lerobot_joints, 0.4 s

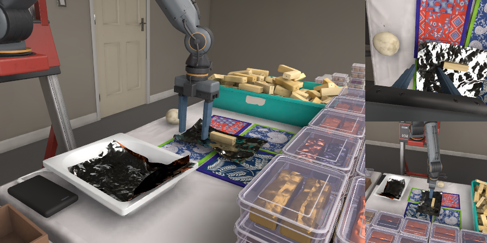R joints -23 43 100 1 38 -65, 609 235 21, -1 0 -100, 100 -4 -1, 72. Torso joints 591. Camera 1018 -476 352, -50 79 -34, 84 55 4
{"j1.pos": -22.9, "j2.pos": 42.7, "j3.pos": 99.6, "j4.pos": 0.5, "j5.pos": 38.4, "j6.pos": -65.1, "grip.pos": 56, "t1.pos": 590.7}

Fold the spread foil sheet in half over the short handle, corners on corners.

{"j1.pos": -21.5, "j2.pos": 42.2, "j3.pos": 94.8, "j4.pos": 0.9, "j5.pos": 41.0, "j6.pos": -66.8, "grip.pos": 37, "t1.pos": 590.8}
